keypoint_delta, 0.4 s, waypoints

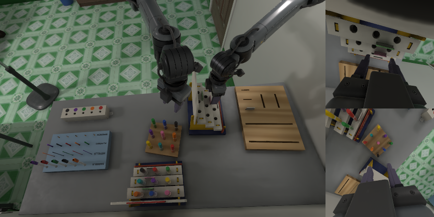R -17 522 294, -10 99 1, -73 -8 67, 42. L 167 678 414, 0 100 0, -3 0 100, 56. Base. Camera 838, -9 88 47, 100 10 0

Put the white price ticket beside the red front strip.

R510531480462497494523501511 L569482501469502489532500504 B500500500
